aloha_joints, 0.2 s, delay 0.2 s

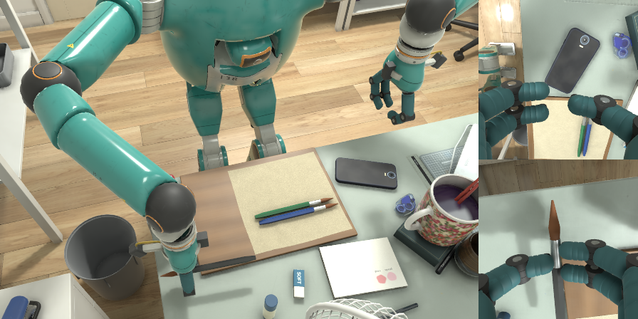R joints 115 62 -85 75 98 -82 -139, 625 -241 43, 0 0 -100, -100 5 0, 5, tips 0 -13 129, 12 9 131, -12 9 131. L joints 136 84 -86 119 -69 90 64, 446 220 179, 0 0 -100, 100 2 0, 16, tips 0 17 129, 12 -16 130, -12 -16 130. Torso joints 328. Base. Camera 931 -219 767, -59 15 -79, 25 97 0
[2.367, 1.470, -1.502, 2.069, -1.197, 1.573, 1.116, 0.13, 0.000, 0.017, 0.129, 0.012, -0.016, 0.130, -0.012, -0.016, 0.130, 2.013, 1.088, -1.475, 1.315, 1.715, -1.433, -2.429, 0.04, 0.000, -0.013, 0.129, 0.012, 0.009, 0.131, -0.012, 0.009, 0.131, 0.328, 0.000, 0.000, 0.000]

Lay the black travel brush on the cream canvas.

[2.367, 1.471, -1.502, 2.069, -1.197, 1.573, 1.115, 0.12, 0.000, 0.018, 0.129, 0.012, -0.015, 0.130, -0.012, -0.015, 0.130, 2.036, 1.089, -1.456, 1.429, 1.707, -1.455, -2.315, 0.00, 0.000, -0.010, 0.128, 0.012, 0.006, 0.130, -0.012, 0.007, 0.129, 0.328, 0.000, 0.000, 0.000]
